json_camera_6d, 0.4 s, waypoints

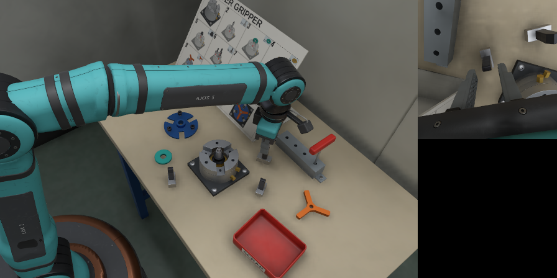R 155 13 958, -1 62 79, -42 71 -56, 33. Camera 840, 0 -62 -79
{"arm": {"position": [0.155, 0.013, 0.958], "rotation": [0.907, 0.336, -0.255, -0.422, 0.713, -0.560], "gripper": 0.033}}

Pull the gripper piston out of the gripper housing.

{"arm": {"position": [0.110, -0.010, 0.911], "rotation": [0.907, 0.335, -0.256, -0.422, 0.713, -0.560], "gripper": 0.033}}
